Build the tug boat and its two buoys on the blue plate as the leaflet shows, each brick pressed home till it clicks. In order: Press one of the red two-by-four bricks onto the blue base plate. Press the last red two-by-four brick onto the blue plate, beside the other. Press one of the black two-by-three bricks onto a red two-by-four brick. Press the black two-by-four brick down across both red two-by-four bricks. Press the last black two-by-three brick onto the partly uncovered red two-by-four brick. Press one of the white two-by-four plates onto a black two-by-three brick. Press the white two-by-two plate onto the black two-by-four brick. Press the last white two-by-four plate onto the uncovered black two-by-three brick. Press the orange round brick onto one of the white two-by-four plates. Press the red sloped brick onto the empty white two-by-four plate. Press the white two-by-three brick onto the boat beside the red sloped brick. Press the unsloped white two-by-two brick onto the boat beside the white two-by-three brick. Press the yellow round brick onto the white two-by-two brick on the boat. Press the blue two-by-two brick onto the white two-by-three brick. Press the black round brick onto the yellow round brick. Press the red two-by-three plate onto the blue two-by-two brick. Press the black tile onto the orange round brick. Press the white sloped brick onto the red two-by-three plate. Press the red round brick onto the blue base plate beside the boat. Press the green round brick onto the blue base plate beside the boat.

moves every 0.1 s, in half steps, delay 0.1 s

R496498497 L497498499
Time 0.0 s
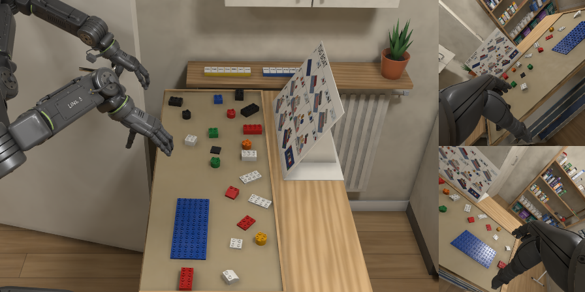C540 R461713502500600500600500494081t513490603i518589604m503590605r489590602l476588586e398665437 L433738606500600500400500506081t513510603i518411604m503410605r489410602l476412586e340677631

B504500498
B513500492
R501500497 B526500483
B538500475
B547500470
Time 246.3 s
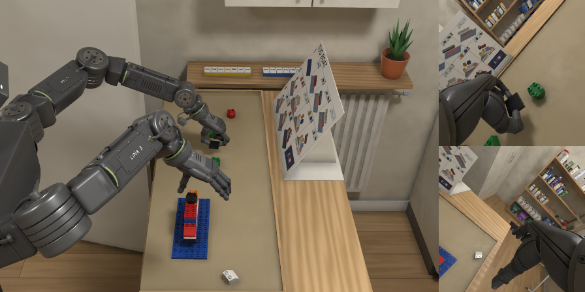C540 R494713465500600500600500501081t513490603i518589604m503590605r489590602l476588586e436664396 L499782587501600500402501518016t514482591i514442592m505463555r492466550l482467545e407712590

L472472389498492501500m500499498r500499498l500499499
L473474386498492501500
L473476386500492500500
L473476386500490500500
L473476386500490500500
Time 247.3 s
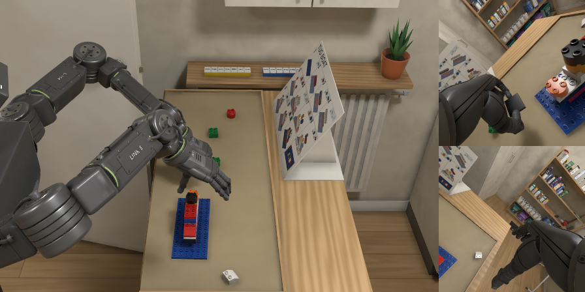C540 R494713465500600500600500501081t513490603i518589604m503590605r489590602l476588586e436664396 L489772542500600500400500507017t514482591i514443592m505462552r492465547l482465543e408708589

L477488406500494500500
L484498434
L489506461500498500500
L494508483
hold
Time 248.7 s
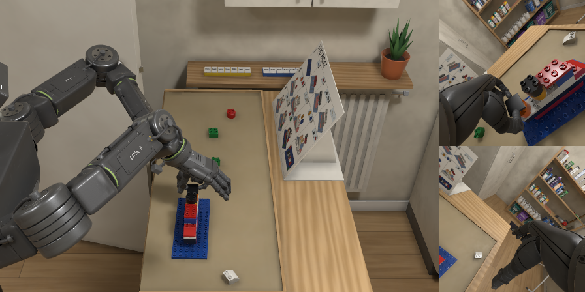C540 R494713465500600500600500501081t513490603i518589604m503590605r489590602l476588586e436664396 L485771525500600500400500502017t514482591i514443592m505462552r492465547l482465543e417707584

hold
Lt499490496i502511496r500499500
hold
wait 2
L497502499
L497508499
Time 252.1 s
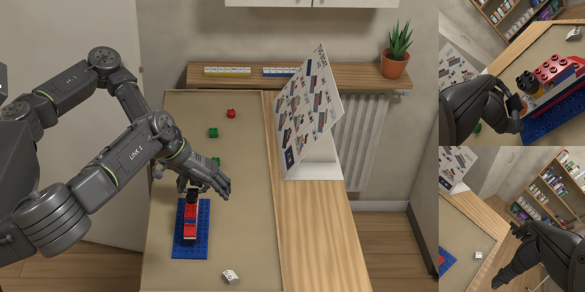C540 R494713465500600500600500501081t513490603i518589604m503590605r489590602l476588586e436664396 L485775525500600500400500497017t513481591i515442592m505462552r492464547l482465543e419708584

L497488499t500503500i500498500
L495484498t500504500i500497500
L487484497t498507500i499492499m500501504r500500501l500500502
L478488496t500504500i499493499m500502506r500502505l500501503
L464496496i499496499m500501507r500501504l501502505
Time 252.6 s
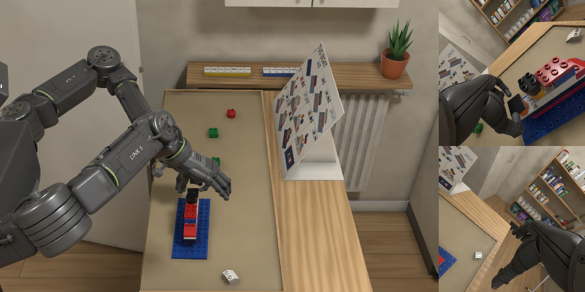C540 R494713465500600500600500501081t513490603i518589604m503590605r489590602l476588586e436664396 L485773525500600500400500497024t512486591i514437592m505462553r492464547l482465543e418707584

L457502495m500500505r500503504l500501503
L464510496m500500504r500502503l500500503
L478516496l500500501
L490520498l500500501
L496522497r500499502l501501502
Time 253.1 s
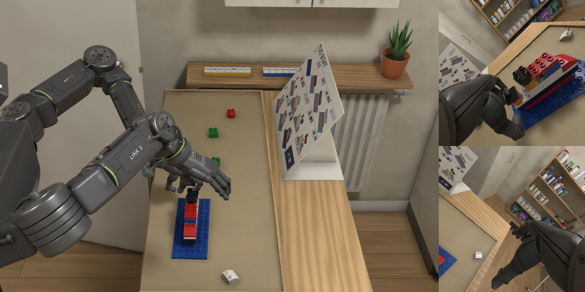C540 R494713465500600500600500501081t513490603i518589604m503590605r489590602l476588586e436664396 L478774525500600500400500497027t513488591i513433591m505464562r492467554l482467548e415709586

L496526497
L496526497r500499501
hold
Li499500504
Li499500506
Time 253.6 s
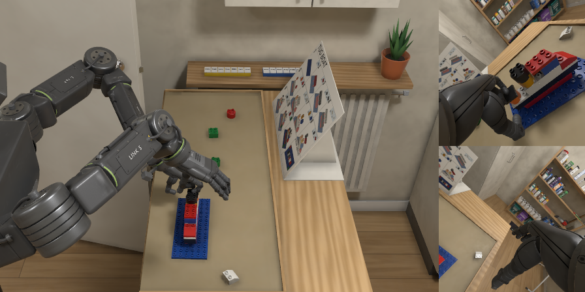C540 R494712465500600500600500501081t513490603i518589604m503590605r489590602l476588586e436664396 L478776525502600500400502497027t513488591i513433588m505464562r492466555l482468550e415710586

hold
Li499499507
L495518498
L495512498i499499507
L495502498i499498507
L495490498
L496480500e501484497
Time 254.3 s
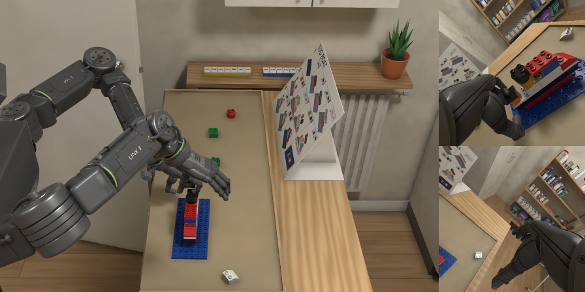C540 R494713464500600500600500501081t513490603i518589604m503590605r489590602l476588586e436664396 L478775525502600500400502497027t513488591i513433591m505464562r492466555l482468550e415710586

L501468506500498504500
L506456517501490502500
L514446536500480500500i500501497
L523442558500470500500i501501496
L533438577500462500500
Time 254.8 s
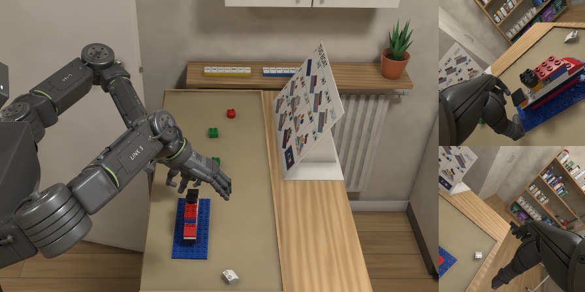C540 R494713465500600500600500501081t513490603i518589604m503590605r489590602l476588586e436664396 L479769527500600500400500493028t513488591i512432595m505464562r492466555l482468550e413707587

L538436586500458500500i500500498
L536442583501460502500
L529450569502466499500
L519466546502476499500
L510480524502486499500
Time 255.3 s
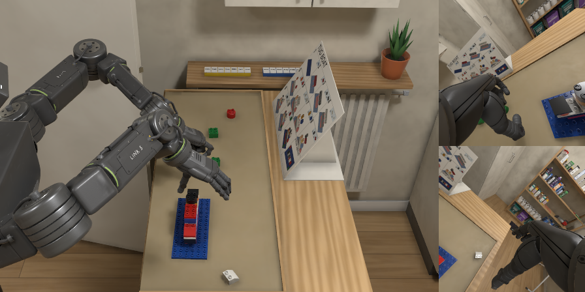C540 R494713465500600500600500501081t513490603i518589604m503590605r489590602l476588586e436664396 L486757543500600499406500467027t513488591i513433591m505464562r492466555l482468550e409704588

L503490510
hold
hold
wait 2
Rr500499500
Ri501500500m501500500r500483501l501493503
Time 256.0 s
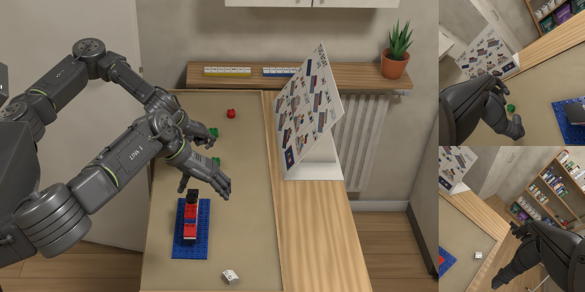C540 R494713465500600500600500501081t513490603i518589604m503590605r489590602l476588586e436664396 L488755547500600500408500461027t513488591i513433591m505464562r492466555l482468550e409704588

Ri502500500r501456489l503469505
Rm502500500r502447464l506449488
Rr502465456l505455464
Rr501488466l505478461
hold
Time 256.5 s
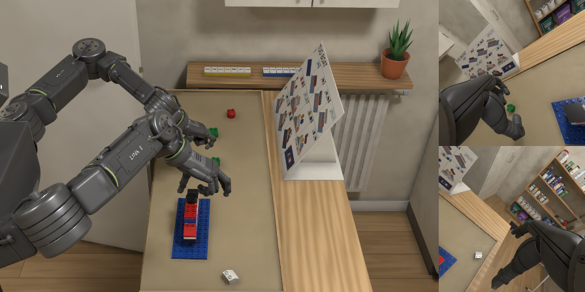C540 R494713465500600500600500501081t513490603i520589604m505590605r491534564l483533565e436664396 L488755547500600500408500461027t513488591i513433591m505464562r492466555l482468550e409704588

Rr500500496
Rr500500498l500500498 B501501500
Rr500500499l500500499 B505507500
B513519501
B522532502
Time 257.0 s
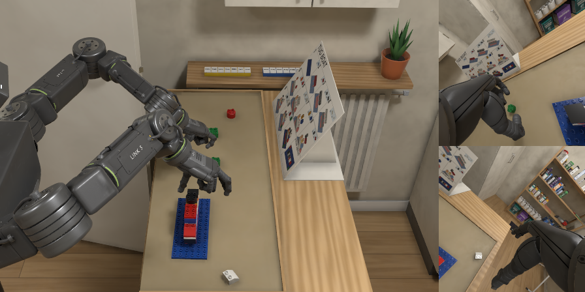C540 R495712465500600500600500501081t513489603i520589604m505590605r492534555l482533551e437664397 L488754547500600500408501461027t513488591i513433591m505464562r492466555l482468550e410704589

B529542502
B532546502
B531546503
B528541503
B521531502
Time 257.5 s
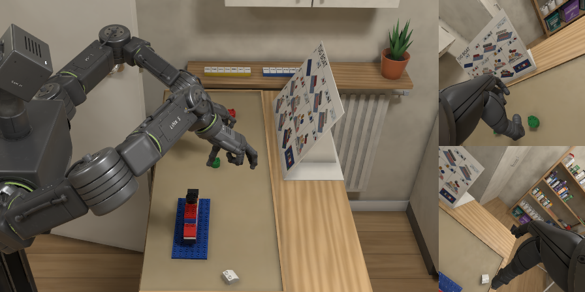C540 R511713490499600499600501502081t513489603i520589604m505590605r492534555l482533550e451665418 L504755572500600500408500460027t513488591i513433591m505464562r492466555l482468550e423704610

B512518500
hold
hold
hold
hold
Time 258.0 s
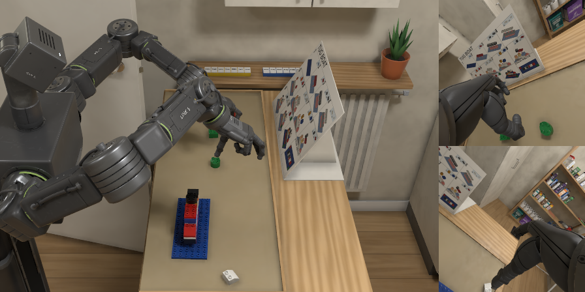C540 R514712495500600500600500502081t513489603i520589604m505590605r492534555l482533550e457664426 L507754577500600500408500460027t513488591i513433591m505464562r492466555l482468550e428704619

hold
hold
hold
hold
hold
